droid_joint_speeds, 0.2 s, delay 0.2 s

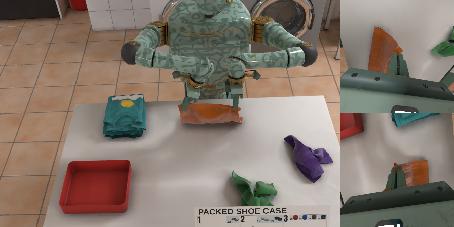R joints 127 19 -101 105 -128 130 124, 485 -118 170, 14 -40 -91, -99 -5 -13, 3. L joints 117 31 -87 111 134 -115 29, 484 97 172, 13 0 -99, 99 0 13, 4. Torso joints 208. Base. Camera 1802 -31 1455, -70 -8 -71, -4 100 -8

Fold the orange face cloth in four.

[-0.13, -0.03, -0.06, -0.20, -0.06, -0.13, -0.05, 1.00, -0.16, -0.06, 0.00, -0.19, -0.18, 0.03, -0.16, 1.00, 0.000, 0.000, 0.000, 0.00]
